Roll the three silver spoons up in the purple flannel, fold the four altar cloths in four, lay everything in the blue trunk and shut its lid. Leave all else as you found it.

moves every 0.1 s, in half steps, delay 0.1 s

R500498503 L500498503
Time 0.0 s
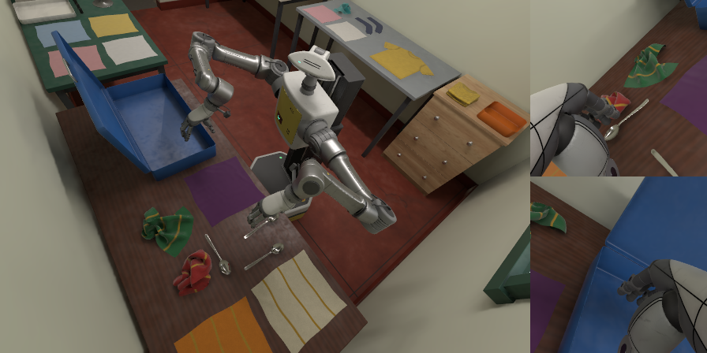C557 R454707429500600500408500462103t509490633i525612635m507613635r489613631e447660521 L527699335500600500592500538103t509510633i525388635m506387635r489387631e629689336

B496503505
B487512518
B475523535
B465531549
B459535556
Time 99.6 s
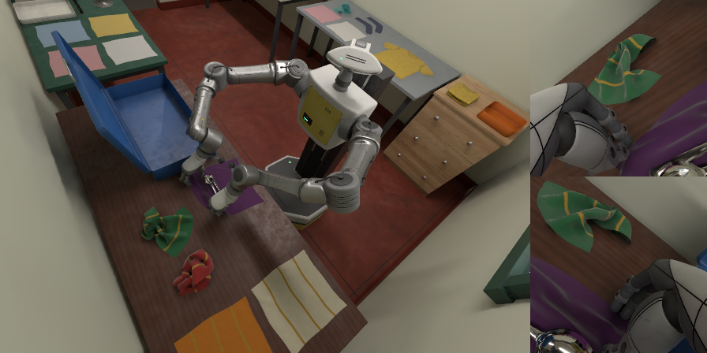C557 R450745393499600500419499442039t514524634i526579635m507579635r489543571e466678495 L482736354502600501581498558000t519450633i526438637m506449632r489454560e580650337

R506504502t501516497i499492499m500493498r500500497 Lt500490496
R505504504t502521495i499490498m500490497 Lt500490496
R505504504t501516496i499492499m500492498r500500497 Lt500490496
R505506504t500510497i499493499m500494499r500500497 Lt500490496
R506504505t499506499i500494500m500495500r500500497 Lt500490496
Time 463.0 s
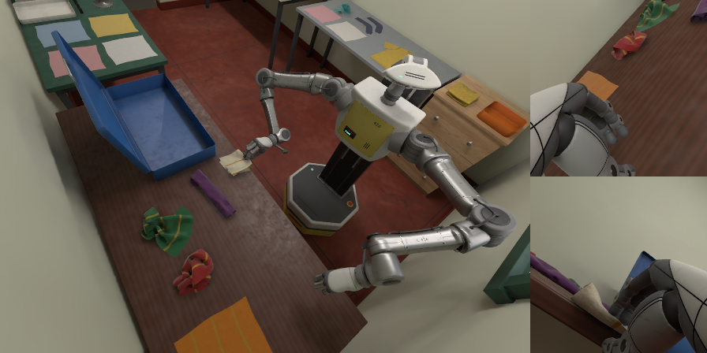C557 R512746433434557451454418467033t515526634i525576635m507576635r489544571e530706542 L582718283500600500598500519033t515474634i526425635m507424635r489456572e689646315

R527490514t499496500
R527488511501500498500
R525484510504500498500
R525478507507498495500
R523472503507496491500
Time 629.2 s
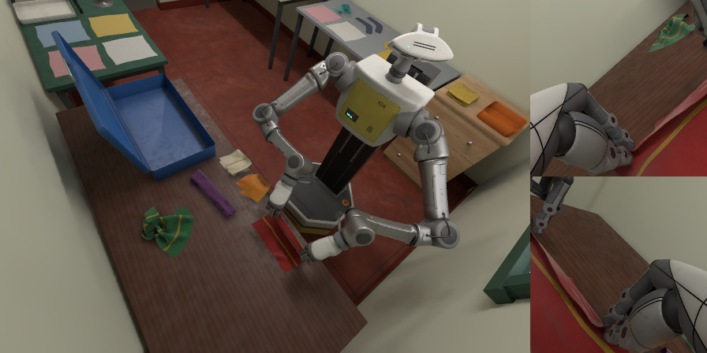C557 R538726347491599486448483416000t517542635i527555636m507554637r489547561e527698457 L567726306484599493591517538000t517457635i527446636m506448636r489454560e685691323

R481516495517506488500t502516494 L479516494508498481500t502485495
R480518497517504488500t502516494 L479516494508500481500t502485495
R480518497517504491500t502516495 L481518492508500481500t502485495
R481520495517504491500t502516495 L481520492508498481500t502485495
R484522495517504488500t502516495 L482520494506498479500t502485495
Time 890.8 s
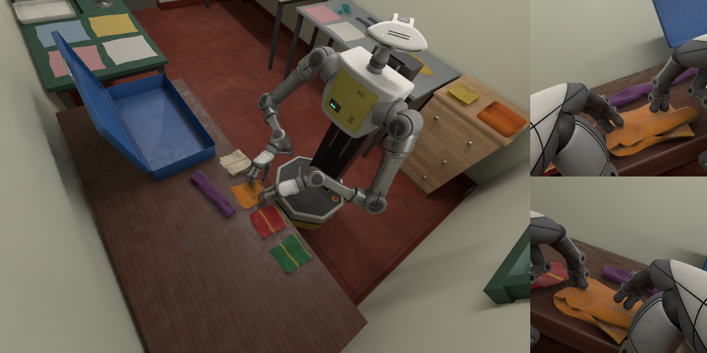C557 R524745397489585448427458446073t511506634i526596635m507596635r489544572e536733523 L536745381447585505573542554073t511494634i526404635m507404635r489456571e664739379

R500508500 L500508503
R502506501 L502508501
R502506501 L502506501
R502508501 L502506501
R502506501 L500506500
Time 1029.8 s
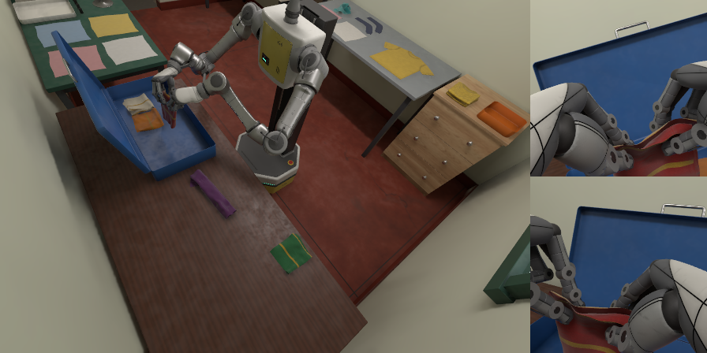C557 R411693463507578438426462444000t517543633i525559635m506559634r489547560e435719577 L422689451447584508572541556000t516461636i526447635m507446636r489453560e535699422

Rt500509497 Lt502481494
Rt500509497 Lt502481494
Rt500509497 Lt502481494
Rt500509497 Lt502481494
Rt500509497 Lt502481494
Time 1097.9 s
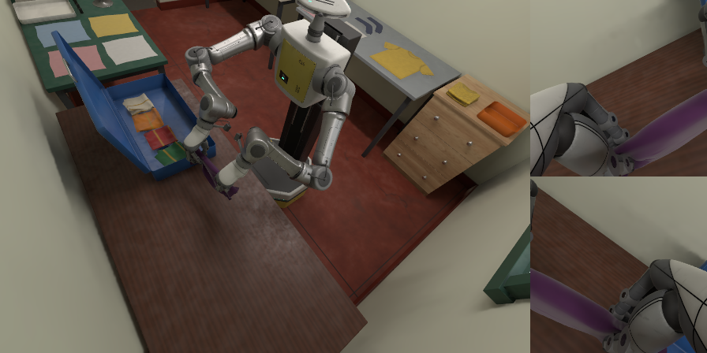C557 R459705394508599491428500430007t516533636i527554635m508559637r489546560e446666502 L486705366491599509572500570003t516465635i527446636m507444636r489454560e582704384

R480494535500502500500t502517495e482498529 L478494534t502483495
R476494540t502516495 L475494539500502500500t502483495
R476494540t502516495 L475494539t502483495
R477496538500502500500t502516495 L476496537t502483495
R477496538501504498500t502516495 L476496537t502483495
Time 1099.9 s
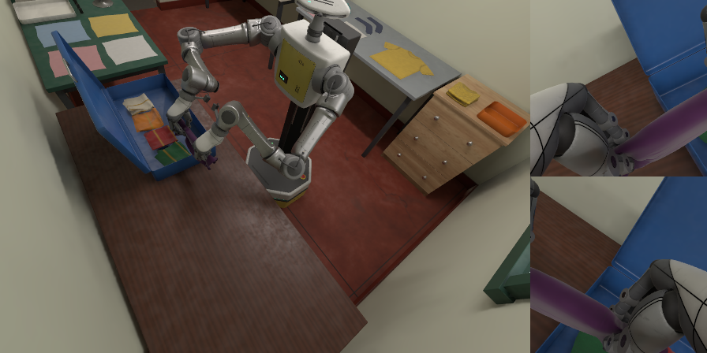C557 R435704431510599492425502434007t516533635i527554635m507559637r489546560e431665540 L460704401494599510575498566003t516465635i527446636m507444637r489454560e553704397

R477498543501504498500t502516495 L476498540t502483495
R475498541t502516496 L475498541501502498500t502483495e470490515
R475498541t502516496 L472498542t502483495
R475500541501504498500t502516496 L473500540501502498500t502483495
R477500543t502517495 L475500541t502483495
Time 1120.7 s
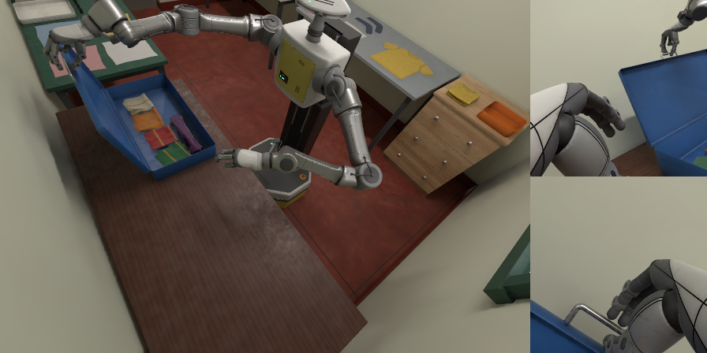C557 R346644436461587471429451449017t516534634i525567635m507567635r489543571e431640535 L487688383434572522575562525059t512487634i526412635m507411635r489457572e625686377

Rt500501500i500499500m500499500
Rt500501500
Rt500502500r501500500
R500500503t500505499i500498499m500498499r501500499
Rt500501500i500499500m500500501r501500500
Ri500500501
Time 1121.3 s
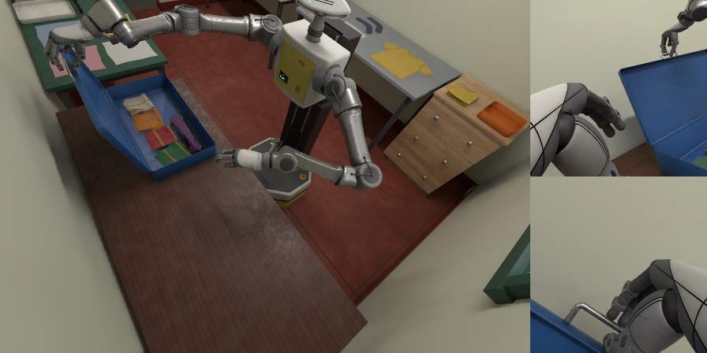C557 R346644437461587471429451449012t516537634i525565635m507565634r490543571e431641534 L487688383434572522575562525059t512487634i526412635m507411635r489457572e625686377

Ri500501501m500501501r500500501
hold
hold
R502498504
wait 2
Rt500501500i500497500m500498500
Rt501504500i500496499m500496499
Rt500504499m500497499r500500499
Rt500501500i500498500m500499500r499500500
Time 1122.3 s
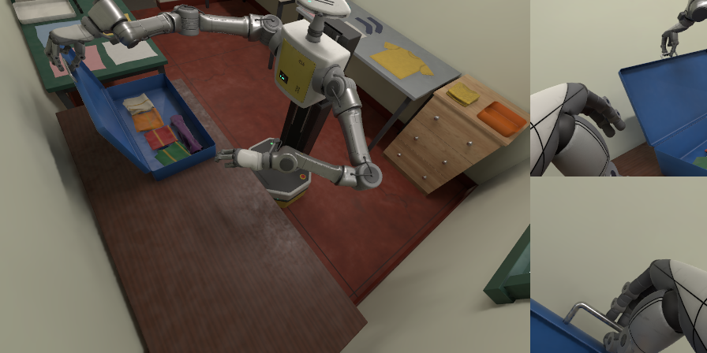C557 R346644437461587471429451449009t516538634i526562635m507563635r490543572e431641535 L487688383434572522575562525059t512487634i526412635m507411635r489457572e625686377

Rt500501500m500499500
Rt500502500i500499500r500500499
Rt500499500r501500500
Rt499500500
Ri500501500r500500501
Rt500501500
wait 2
Rt500502500i500499500m500498500
Rt500503499m500499499r500500499
Rt501507498i499496499m500497499r500500497
Rt501509497i499496498m500497498
R502496504t501508498r500500497
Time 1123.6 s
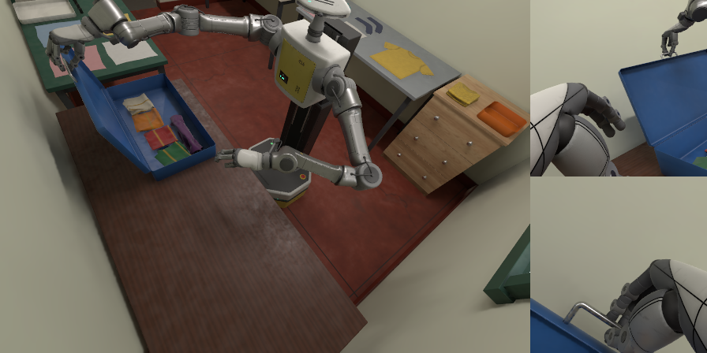C557 R346644437461587471429451449002t517541634i525559635m507560634r489544570e431641535 L487688383434572522575561525059t512487634i526412635m507411635r489457572e625686377

Rt500508498r500500497
Rt500507498r500500497
Rt500507497r500500497
Rt500508497r500500497
R505496504t500508498i500498500r500501497
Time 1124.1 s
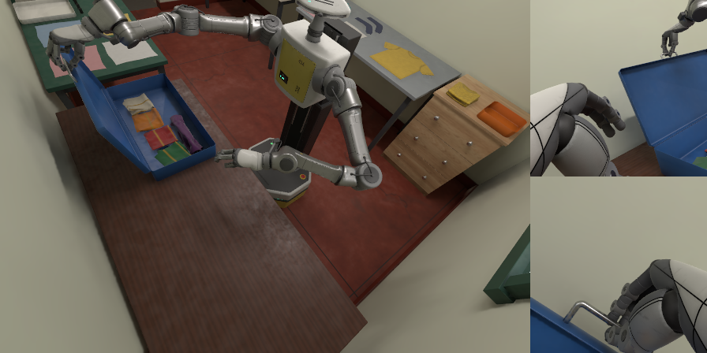C557 R346644437461587471429451449000t517542633i525558634m507559633r489544565e431641535 L487688383434572522575561525059t512487634i526412635m507411635r489457572e625686377

R508494506t500508498r500501497
R511492509t500507498
R514490508500500503500t500507498i499496499m499497500r500501498
R515490510t500507498
R514490511t500506498i499497499r500501499
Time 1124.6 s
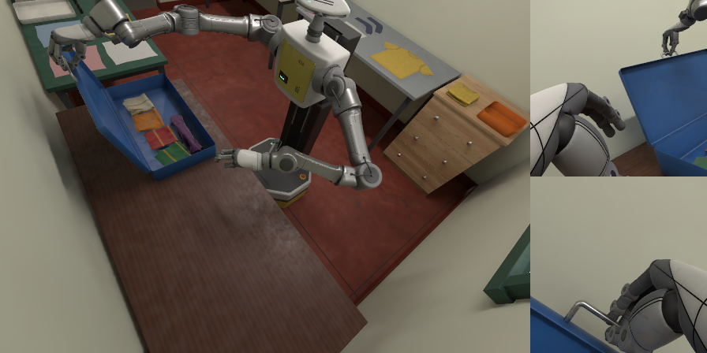C557 R347644438460587472429451449000t517542634i525558635m507559634r489545561e430641538 L487688383434572522575561525059t512487634i526412635m507411635r489457572e625686377

R513490510t500505498i500499499m500498499r499501499
R513490510499500502500t500503499m500500499r500501500
R514490508t500503499i501500500r500500502
R514492511t500505499r500499503
R514492511499500502500t501507498i500498500m500498500
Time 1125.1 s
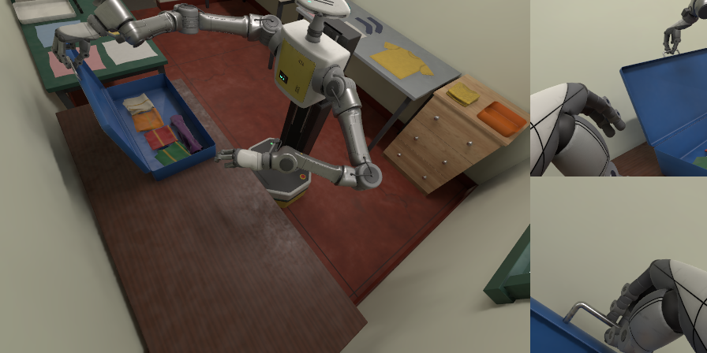C557 R350643439459586471430450450003t517540634i526559635m506560634r489546562e430642541 L487688383434572522575561525059t512487634i526412635m507411635r489457572e625686377

R513492510t501508497i499497499
R513492510t501507498r500500499
R513492510t500505498i499498499m500498499e501498508
R513492510499500502500t500504499i500499500m500499500r500500501e499496507
R509492507
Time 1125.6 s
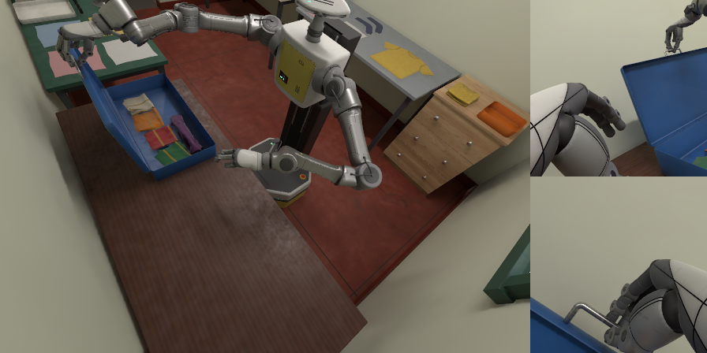C557 R352642441458586471430449450002t517540634i525559635m506559635r489545562e429642545 L487688383434572522575561525059t512487634i526412635m507411635r489457572e625687377

Rr500499503
Rt501504499m500500499
Rt501503499i499499499r500499502
Rr500500502
Rr500500502 B499500500
Rt501506499i500498500m500498500 B497500500
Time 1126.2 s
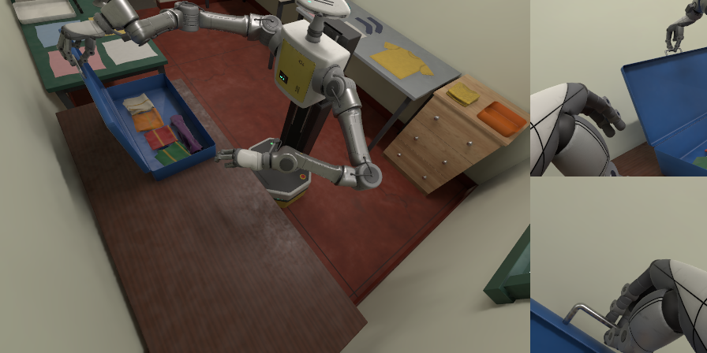C557 R353642441458586470430448450004t517539635i525560635m506560635r489544567e430642545 L487688383434572522575561525059t512487634i526412635m507411635r489457572e625687377

Rt502510497i500496499m500497499r500500499 B494500500
Rm500496498r500500497 B492500500
Rt501507498i499496499 B490501500
Rt501504499i499497499m500497499r500501497 B489501500
Ri499498499m500498499r500501499 B487501500
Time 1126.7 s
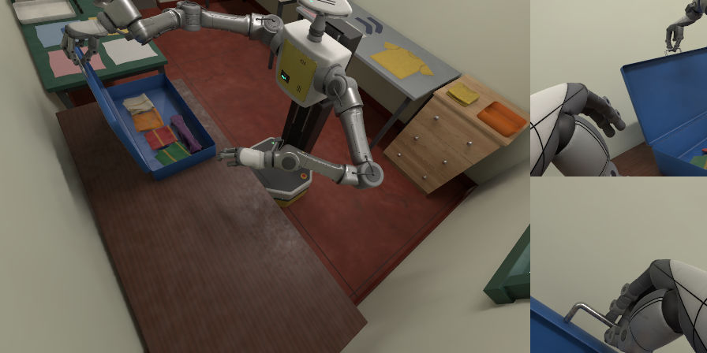C557 R356641444458586470430448450003t517541634i526560636m507560635r489544564e433641548 L490688386434572522575561525059t512487634i526412635m507411635r489457572e629686379

Rt501503499r500500501 B486500500
Rt501502499m500499499 B485500500
Rt501502499r500499502 B485501500
Rt501504499i500497499m500497499r500500502 B484501500
R502498501t502507498i499495499m500495499r500501500 B483501500
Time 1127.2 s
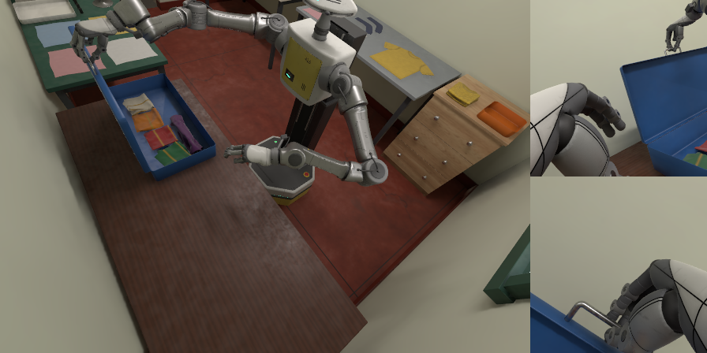C557 R362641448458586470430448450003t517541634i525560635m507561635r489544565e439641552 L496688390434572522575562525059t512487634i526412635m507411635r489457572e635687384

Rt502509497i499495498m499495498r500501497 B483500500
Rt502507498 B484501500
Rt501506499i500497499r500501497 B484501500
Rt501505499m500497499 B485501499
Rm500498499 B486500499
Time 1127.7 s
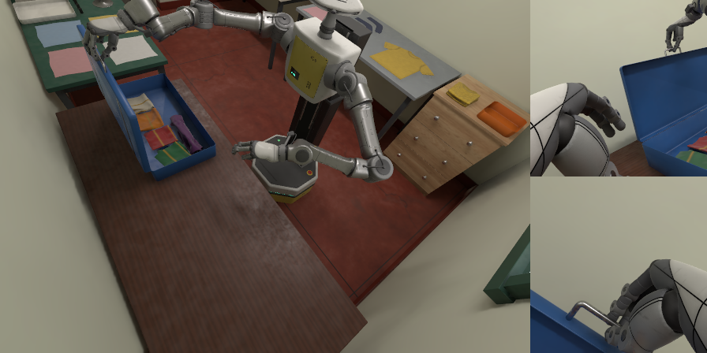C557 R369642453458586470430448450001t517542634i526559635m506559634r489546562e446642557 L503688395434572522575561525059t512487634i526412635m507411635r489457572e642687389

Rt501504498i499498499 B487500500
Rt501503499i499499500m500499500r500499502 B489500500
Rt501503499r500499503 B490501500
Rr500499503 B492501500
Rt501503499i500499499m500499499r500499503 B494500500
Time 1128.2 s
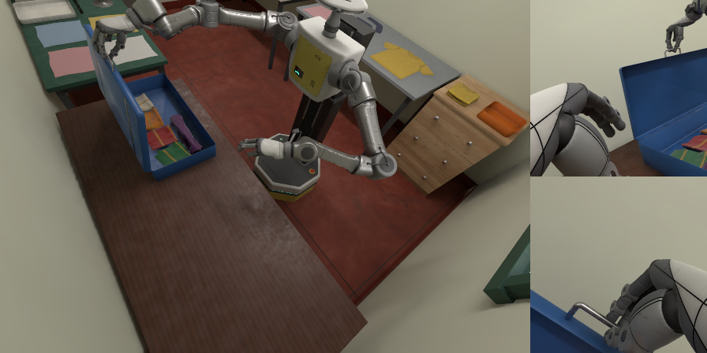C557 R374642457458586470430448450003t517540634i525559636m507560635r489545564e451642560 L508688399434572522575561525059t512487634i526412635m507411635r489457572e647687392

Rt501503499 B496500500
Rt501503499m500500499r500499502
Rt501504499i500499500m500499500r500500502
Rt502507498i500498499m500498499r500500501
Rt502510497i499497499m500497498r500501498
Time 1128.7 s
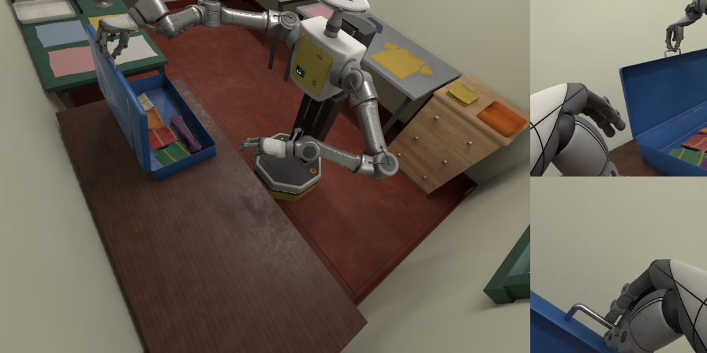C557 R375641458458586470430448450004t517539635i526559635m507560635r489544568e452641561 L509688399434572522575561525059t512487634i526412635m507411635r489457572e647687393

Rt502508498m500497499
Rt502509497r500500497
Rt502510497i500497499m500497499r500501497
Rt502509497
Rt502508498r500501498
Rt502508498m500498499
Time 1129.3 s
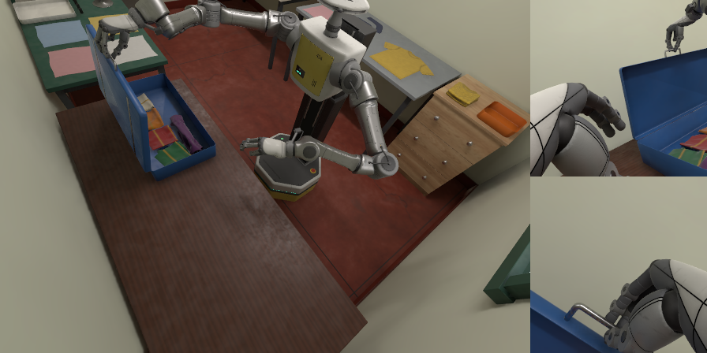C557 R375641458458586470430448450004t517539635i526559635m507560635r489546562e452642561 L509688399434572522575561525059t512487634i526412635m507411635r489457572e647687393

Rt502507498
R505496504t502507498r500499501
R508498506t503506498i499498499
R511498509499500502500t503506499i499498500r500499502
R513498510t503506499
R514500511499500502500t503507498
R513500510t502506498
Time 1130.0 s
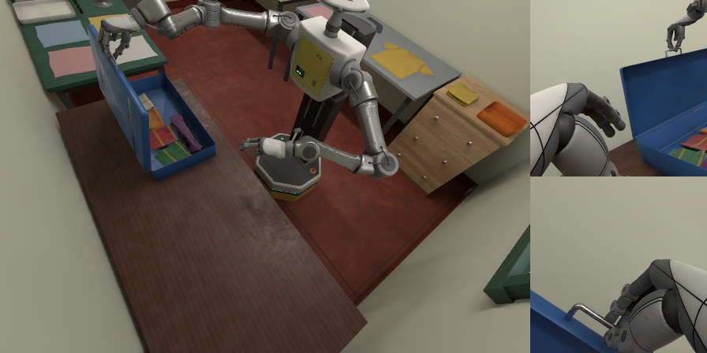C557 R377642459457585470431448451004t517539635i525560636m507560635r489545564e452643564 L509688399434572522575561525059t512487634i526412635m507411635r489457572e648686393

R513500510499500502500t502505498i500498499m499499499r500500501
R511500509t502504499i500499499r500500502
R513500510497500500500t501503499
R513500510t502506498i500498499m500498499r500499502
R513502510499500502500t502510498i499496499m500497499r500500499
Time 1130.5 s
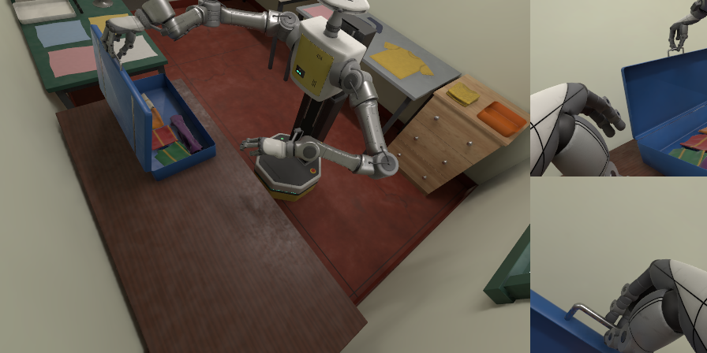C557 R380643461456584469431446452005t517539635i525560635m506560635r489545566e451644567 L509688399434572522575561525059t512487634i526412635m507411635r489457572e648686393

R511500509t502512497m500496499r500501497
R511500509499498502500i499495498m500495498r500501497
R511502509t502509497i499496498m500496498r500501497
R513502510499500502500t502507498i499497499
R513502510t502505498m500498499r500500499
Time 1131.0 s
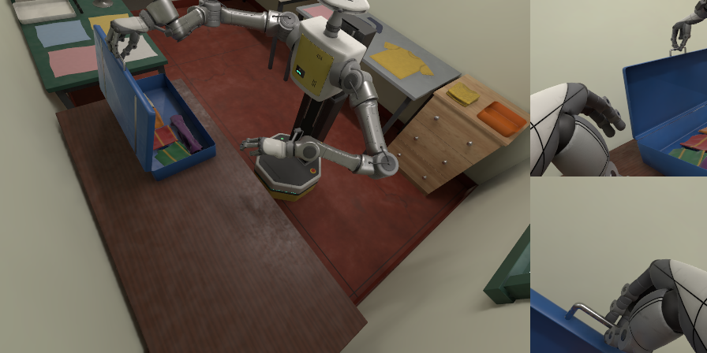C557 R382643462455583468432445451003t517540635i525560635m507560635r489546563e451646571 L509688399434572522575561525059t512487634i526412635m507411635r489457572e647686393

R511500509499500502500t502505499i500498500r500499501
R511500509499500502500t502504499m500499500r500499503
R511502509499500502500t502504499
R511502509499500502500t502504499r500500503
R511502509499500502500t501503499i500499499
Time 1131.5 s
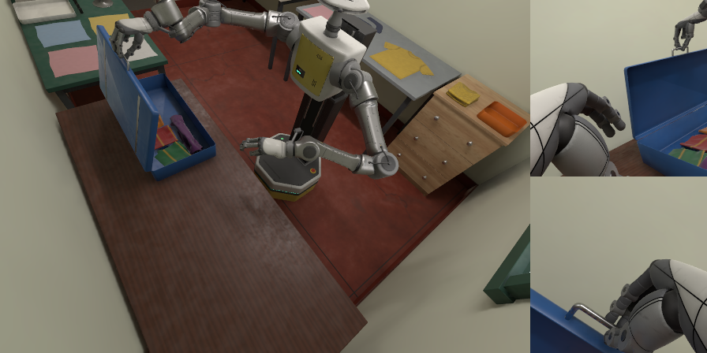C557 R384644464454582467433443452004t517539635i526560636m507560635r489545565e451647574 L509688399434572522575561525059t512487634i526412635m507411635r489457572e647686393

R511502509499500502500t501503499r500499502
R511502509499500502500t501503499r500499502
R511502509499500502500t501504499
R511502509499500502500t502506499i499498500
R511502509499500502500t502507498m500498499r500501499
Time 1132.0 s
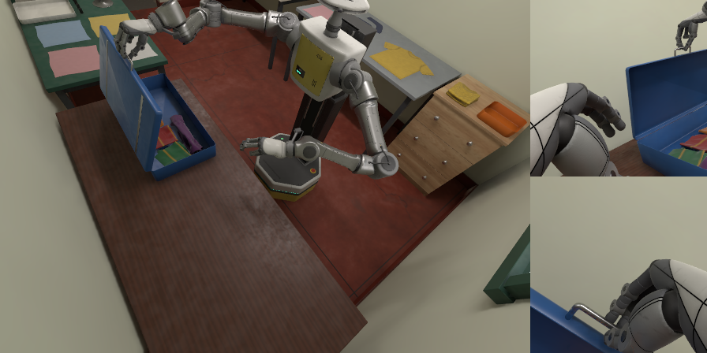C557 R387645466452581466434442453005t517539635i526560635m507560635r489544568e451649577 L509688399434572522575561525059t512487634i526412635m507411635r489457572e647686393

R511504509499500502500t502507498r500501498
R511504509t502505498
R511502509499500502500t502504499i500498499
R509502507t501503499i500499499m500499499
R511502509499500502500t502504499i500498499r500499501
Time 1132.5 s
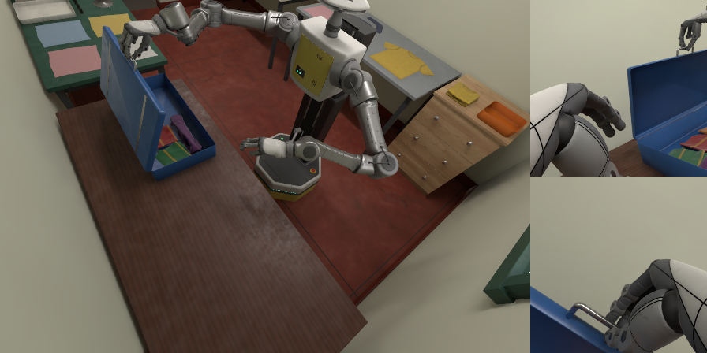C557 R389647468451580465435440454004t517539634i525560635m507560635r489545566e452651579 L509688399434572522575561525059t512487634i526412635m507411635r489457572e647686393

R511502509t502506499m499498500e503500510
R511502509499500502500t502509498i499497499m499497499r500500499
R511502509499500502500t502509497i499496499m499496498r500501497
R511504509499500502500t502507498i499497499m500497498
R511502509499500502500t502505498i500498499m500498499
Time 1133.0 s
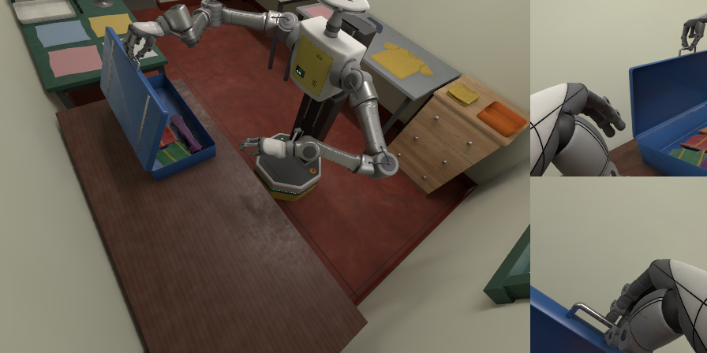C557 R392648469450579465435439454003t517540634i525559635m506560635r489545565e452651582 L509688399434572522575561525059t512487634i526412635m507411635r489457572e647687393

R511502509499500502500t502505499
R511502509499500502500t502505499r500500501
R511502509499500502500t503508498i499497500m500497499
R511504509t503508498r500500499
R511504509499500502500t502506498r500500499
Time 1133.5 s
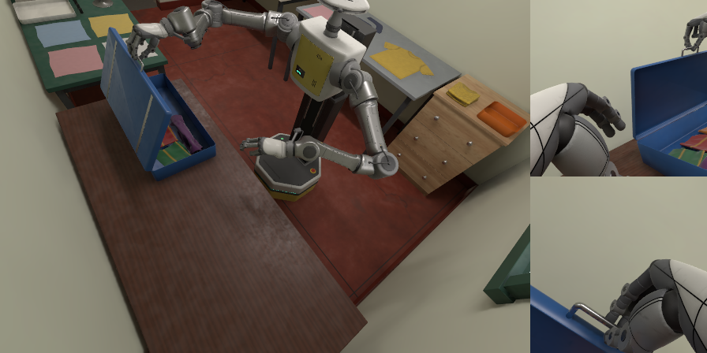C557 R394649471449578464436437455003t517540635i525560636m507560635r489545565e452653585 L509688399434572522575561525059t512487634i526412635m507411635r489457572e647687393

R509504507t502505498i500498499m500498499
R509504507499500502500t502504499i500499499m500499499r500500501
R509504507t502504499r500500502
R511504509499500502500t502505499r500499503
R511502509t502507498i500498499m500498499r500500501
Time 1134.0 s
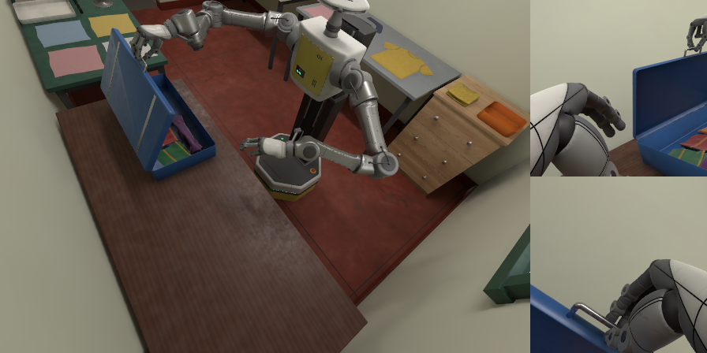C557 R396651473448577463437436455004t517539635i525559635m507560635r489545565e453655587 L509688399434572522575561525059t512487634i526412635m507411635r489457572e647687393

R511502509499500502500t502508498i500497499m500497499
R509502507t502508498r500501498
R509504507499500502500t502508498
R511504509499500502500t502507498r500500498
R511504509498500503500t502506498i499498499m500498499
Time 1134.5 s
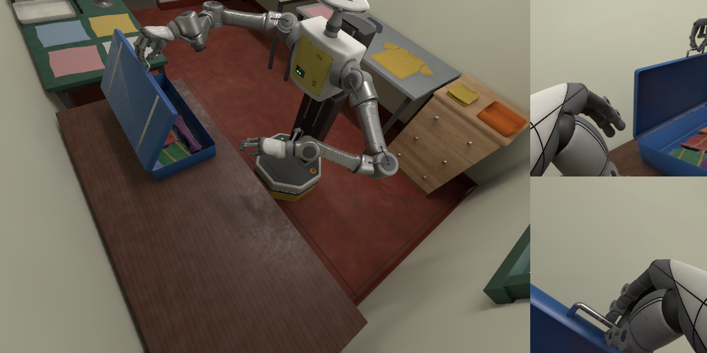C557 R398652474447576463438435456003t517540634i526559635m507560635r489545565e453656590 L509688400434572522575562525059t512487634i526412635m507411635r489457572e647687392

R509502507t502505499
R509504507t502505499m500499500r500500501
R511504509499500502500t502505499r500500502
R511504509t502506499i500499500
R509504507499500502500t502505498
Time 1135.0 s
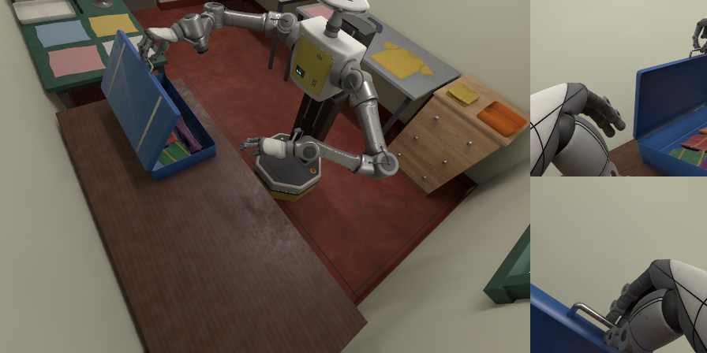C557 R401654476446575461439433457004t517539635i525559635m507560635r489545565e454658592 L509688399434572522575561525059t512487634i526412635m507411635r489457572e647687392

R509504507t502504499
R511504509499500502500t501503499i500499500r500499501
R511504509r500499502
R509504507499500502500t501503499
R509504507t501503499r500500502e502504507
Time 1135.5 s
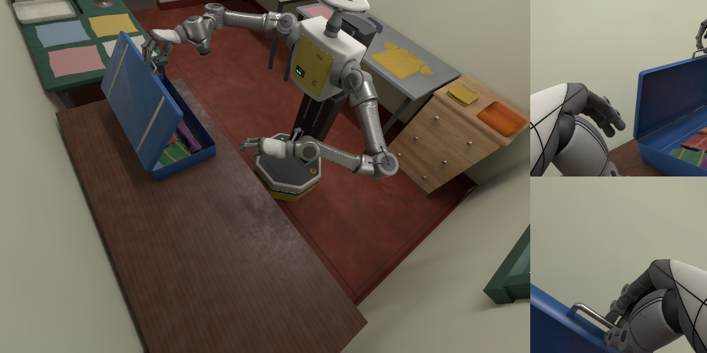C557 R403656477445574461440432458004t517539635i525559636m507560635r489544567e455660594 L509688400434572522575561525059t512487634i526412635m507411635r489457572e647687392

R509504507499500502500m499500500e502504507
R509504507e502504507
R509504507499500502500r500500501e502508504
R509504507499500502500e502508504
R509506507499500502500t501504499e502508504
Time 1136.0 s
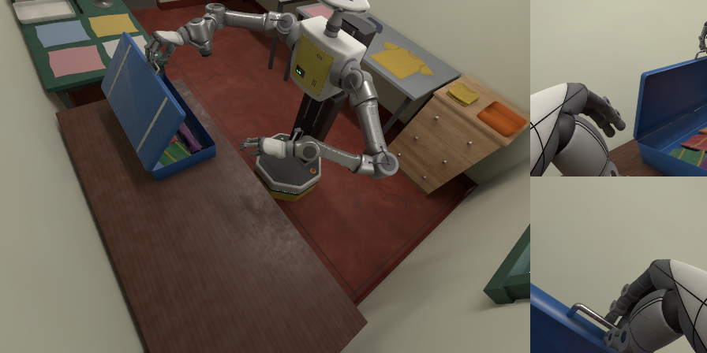C557 R405657479444572460441431458005t516538635i525559635m506560635r489544569e455661596 L509688400434572522575561525059t512487634i526412635m507411635r489457572e647687393

R509504507499500502500e502506504
R509504507499500502500r500500499
R509504507499500502500
R509506507499500502500
R509506507499500502500
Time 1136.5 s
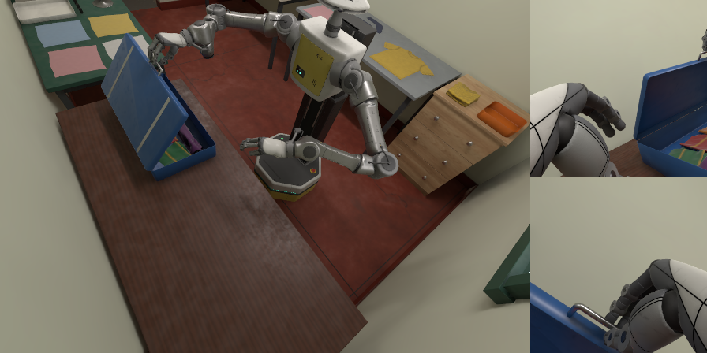C557 R407659480443571459442430459005t516538635i525559635m506560635r489544568e456663598 L509688399434572522575561525059t512487634i526412635m507411635r489457572e647686393

R509504507499500502500
R509504507
R509506507499500502500
R509506507
R509504507499500502500
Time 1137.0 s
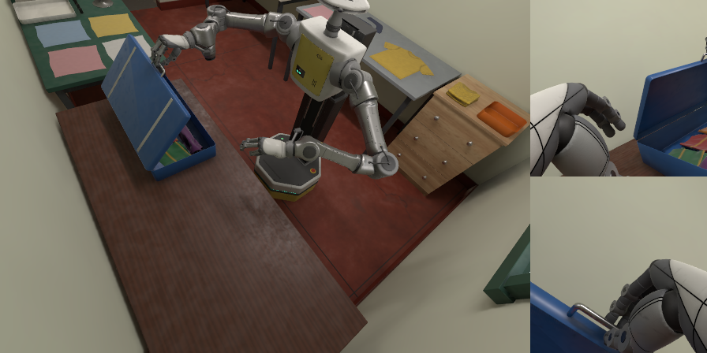C557 R409662482442570459443429460005t516538635i525559635m506560635r489544568e457665600 L509688399434572522575561525059t512487634i526412635m507411635r489457572e647686393

R509504507498500503500
R508504506
hold
hold
hold
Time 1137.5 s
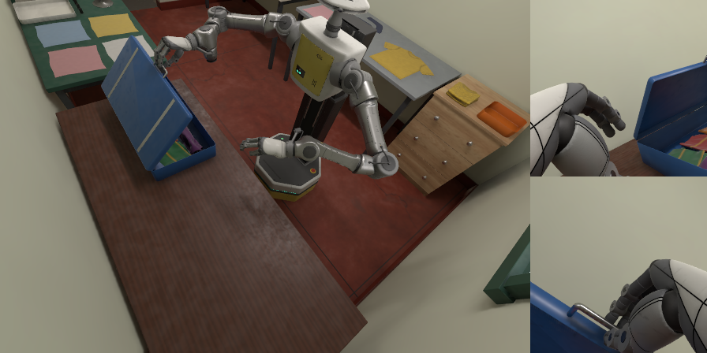C557 R410663483441569458444428461005t516538635i525559635m506560635r489544568e458666601 L509688399434572522575561525059t512487634i526412635m507411635r489457572e647686393

R503498502
R506502505
R508506506500498503500
R509506507
R509506507499500502500
R508506506
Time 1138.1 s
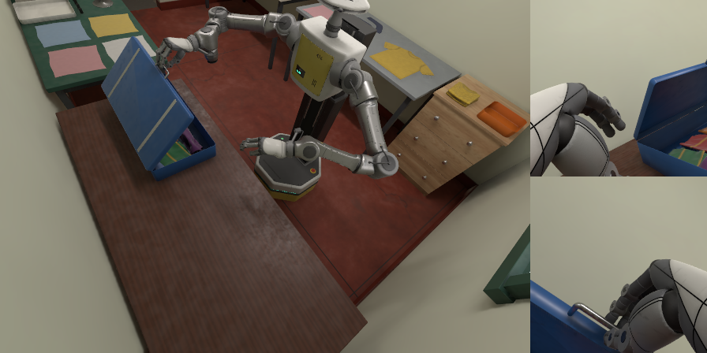C557 R412665484440568457445427460005t516538635i525559635m506560635r489544568e458668603 L509688400434572522575561525059t512487634i526412635m507411635r489457572e647686393

R509506505499500502500
R509506505
R508506506499500502500
R508506506499500502500
R508506506
